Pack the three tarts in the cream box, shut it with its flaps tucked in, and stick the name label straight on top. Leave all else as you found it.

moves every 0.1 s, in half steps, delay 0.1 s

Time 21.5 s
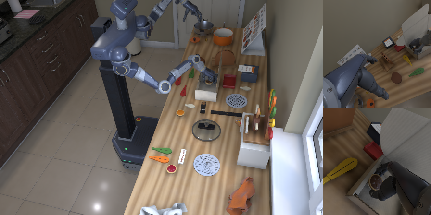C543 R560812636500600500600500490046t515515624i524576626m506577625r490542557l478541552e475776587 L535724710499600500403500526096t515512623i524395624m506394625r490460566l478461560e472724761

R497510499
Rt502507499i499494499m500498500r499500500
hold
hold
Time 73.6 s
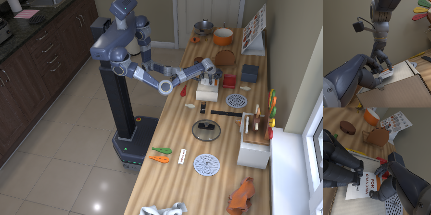C543 R565794620501600501562498578051t515512624i524578625m506579625r490540566l478539559e481760567 L542790624575564483435576499016t515468624i524438625m506438625r490459566l479461560e446805693

R496500495 L450492521500502500500
R490490497t500500501e498492490 L466490517501504502500
R472486504t500502500 L479490519503508503500
R449486511m500499500 L486490525506514504500
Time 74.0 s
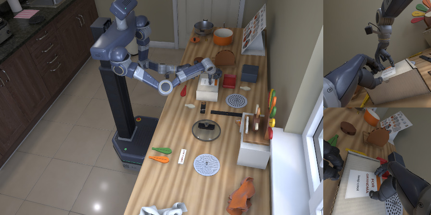C543 R563793619501600501562499578054t515512625i524578625m506582627r490540566l478539559e481760566 L532788628574565482434575501016t515468624i524438625m506438625r490459566l479461560e437804698

R437498513496500501500t500502500m500497499 L488488530508518505500
R440510512t500501500m500496499 L494488534511520507500
R462518508499500503500 L501488536511524507500
R486520503 L505488536511524507500
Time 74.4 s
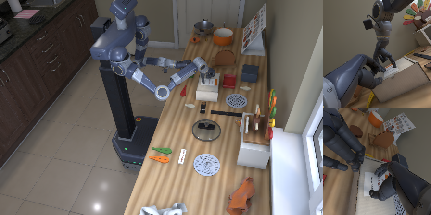C543 R551794622500600499562500578050t515514625i524578625m506579626r490540566l478539559e476766561 L531786634568570477432571516016t515468624i524438625m506438625r490459566l479461560e428802702

R498516501502500499500 L508488533508522505500
R497514499506500498500 L507490525508520503500
R497512497506500498500 L504492516505516502500
Rt501502500m501501500 L500496504503508501500
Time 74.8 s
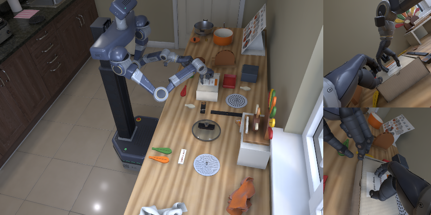C543 R550795622502600502562497578049t514514624i524578625m506578625r490540566l478539559e474768560 L532784641561574471433568531016t515468624i524438625m506438625r490459566l479461560e426802701

Rm500501500 L500500500
hold
hold
R498496501 L510494520501504502500t500509500i500491500m500491500
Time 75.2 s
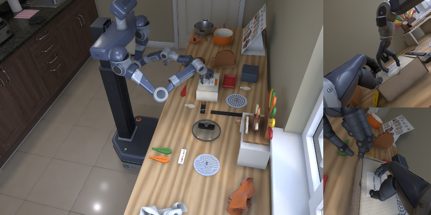C543 R550795622502600502562497578049t515514624i524578625m506579625r490540566l478539559e473768560 L532784641560574470434567533016t515468624i524438625m506438625r490459566l479461560e427802701

R497476497 L519488540501510502500t500517500i500483500m500484500
R489450476505508496500e492492473 L519484544501512502500
R477434451506520493500t500499500m500499500 L516482543501512502500
R468436427507526491500 L514482537501512502500
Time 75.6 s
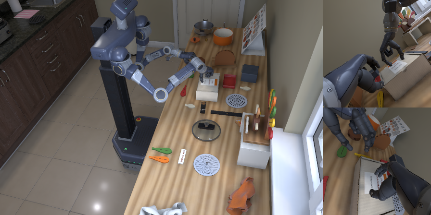C543 R549788618503600504566495575048t515516624i524578625m506579626r490540566l478539559e473767558 L536782649557575467435566538046t515483624i524423625m506423625r490459566l479461560e429803698

R463448414509526490500 L516484537500510500500
R461460408510524492500 L519484540503510501500
R461468408508522493500e438522460 L521484543503512501500
R460478406505520492500e435522463 L521484543501512502500
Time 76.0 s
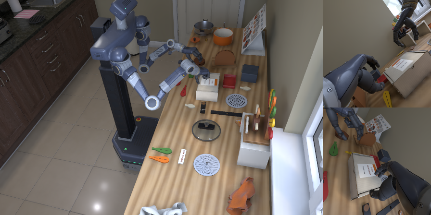C543 R541777599512599510578484560049t515515624i524578625m506579626r490540566l478539559e461772547 L540778658553576463438565544049t515485624i524421625m506422625r490459566l479461560e438805692

R462486412503516492500 L517486540501512502500
R475492445503510497500 L510490526
L502496510500502500500
hold
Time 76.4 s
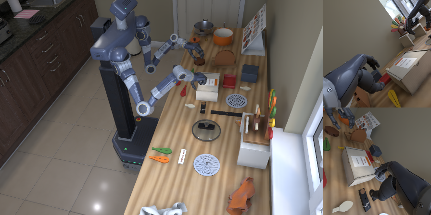C543 R535774584518598511584479551049t515515624i524578625m506579626r490540566l478539559e449777541 L544775664550577459441564549049t515485624i524421625m506422625r490459566l479461560e449805688

hold
hold
hold
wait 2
L496498501
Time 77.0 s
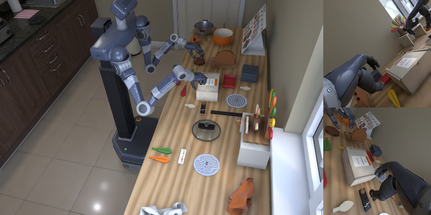C543 R535774584517598511584480551049t515515624i524578625m506579626r490540566l478539559e449776541 L544775664550577459441564549049t515485624i524421625m506422625r490459566l479461560e449805688

hold
hold
hold
hold
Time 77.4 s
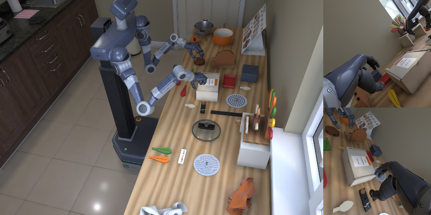C543 R535774584517598511584480551049t515515624i524578625m506579626r490540566l478539559e449776541 L543775664550577459441564549049t515485624i524421625m506422625r490459566l479461560e449805688

hold
hold
hold
hold
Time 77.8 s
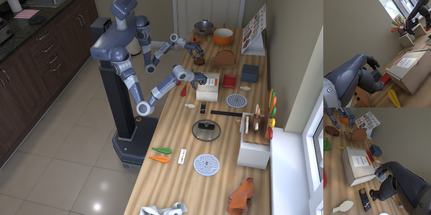C543 R535774584517598511584480551049t515515624i524578625m506579626r490540566l478539559e449776541 L543775664550577459441564549049t515485624i524421625m506422625r490459566l479461560e449805688

hold
